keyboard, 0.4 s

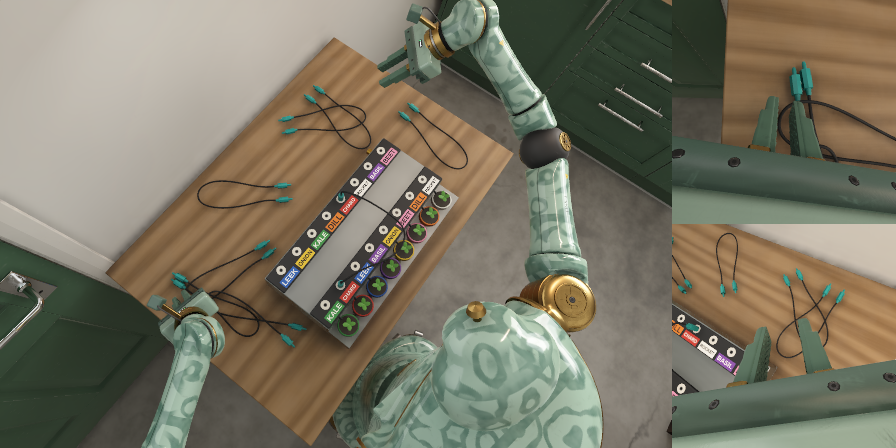R 147 785 618, -70 71 -4, -6 0 100, 30. L -300 993 155, -43 76 48, 74 -1 67, 14. Base. Camera 1030, 5 95 32, 100 -5 0

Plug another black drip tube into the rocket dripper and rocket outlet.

L> d1 f6 s2 e1
